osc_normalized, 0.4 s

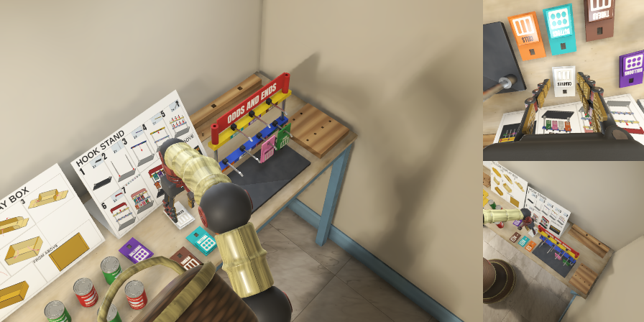R 677 -87 68, 1 0 -100, -12 99 0, 61. Base. Camera -220 281 1481, 53 -35 -78, -54 -84 1

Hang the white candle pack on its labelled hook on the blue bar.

[0.028, 0.011, -0.178, 0.000, 0.001, 0.014, 0.08, 0.000, 0.000, 0.000]
